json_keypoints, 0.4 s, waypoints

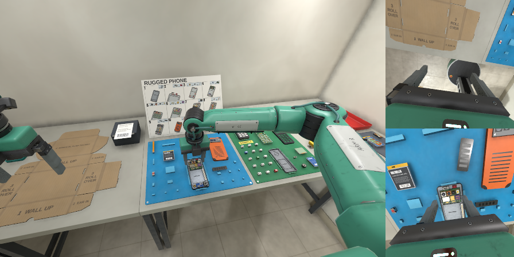R 552 -105 39, 0 0 -100, 1 -100 0, 62. L 431 323 237, 0 0 -100, 0 -100 0, 110. Base. Camera 139 -16 551, 77 -15 -62, -19 -98 0
{"right": {"points": [551.6, -104.5, 159.3, 551.9, -64.1, 39.1, 552.4, -146.1, 39.5]}, "left": {"points": [431.5, 323.4, 356.6, 431.4, 258.4, 236.6, 431.4, 388.4, 236.6]}, "base": [0.0, 0.0, 0.000]}

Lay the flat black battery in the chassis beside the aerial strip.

{"right": {"points": [618.3, -5.6, 156.2, 619.2, 35.1, 36.1, 619.0, -46.9, 36.3]}, "left": {"points": [432.1, 324.1, 355.9, 432.0, 259.1, 235.9, 432.0, 389.1, 235.9]}, "base": [0.0, -0.1, 0.000]}
